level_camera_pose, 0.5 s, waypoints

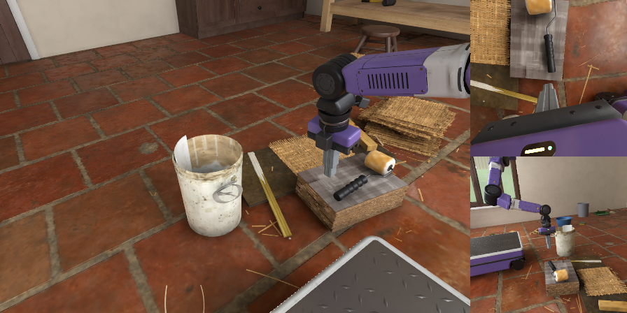R 227 475 594, 12 99 8, 65 -1 -76, 0. Camera 671, -2 58 82, 100 4 0
R557619399512599508565499424000

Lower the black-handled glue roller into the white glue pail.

R569635403521597514557500418057
